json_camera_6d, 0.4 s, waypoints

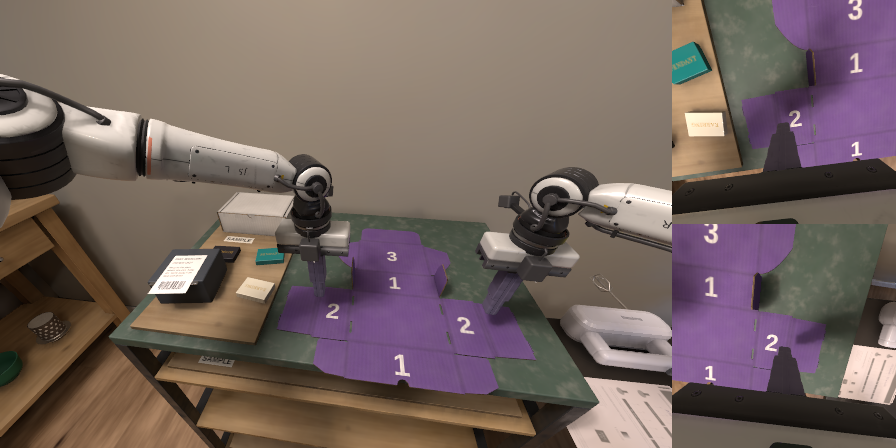R 311 165 504, -3 81 58, 99 10 -9, 0. L -35 140 539, 4 82 58, 99 4 -12, 0. Base. Camera 1374, 0 -82 -57
{"right": {"position": [0.311, 0.165, 0.504], "rotation": [0.127, -0.576, 0.808, 0.991, 0.099, -0.085], "gripper": 0.000}, "left": {"position": [-0.035, 0.140, 0.539], "rotation": [0.121, -0.575, 0.809, 0.992, 0.040, -0.120], "gripper": 0.000}, "base": [0.000, 0.000, 0.000]}

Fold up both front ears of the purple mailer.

{"right": {"position": [0.310, 0.229, 0.455], "rotation": [0.128, -0.563, 0.816, 0.992, 0.080, -0.100], "gripper": 0.000}, "left": {"position": [-0.054, 0.203, 0.492], "rotation": [0.119, -0.565, 0.817, 0.993, 0.056, -0.105], "gripper": 0.000}, "base": [0.000, 0.000, 0.000]}
